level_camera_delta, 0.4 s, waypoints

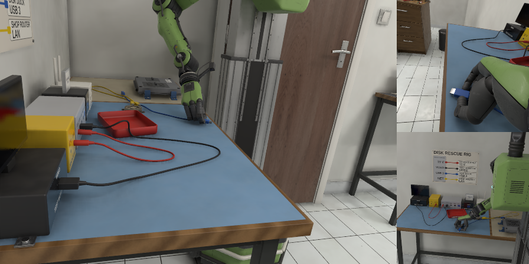R 43 270 871, 38 92 -10, -14 -5 -99, 4, tips 18 32 107, 18 60 109, 6 43 74, -10 40 66. Base. Camera 268, 3 33 95, 100 -10 0

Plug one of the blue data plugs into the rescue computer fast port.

R500500499500500500497t500503498i501495496m500500497r500500496 B500500500
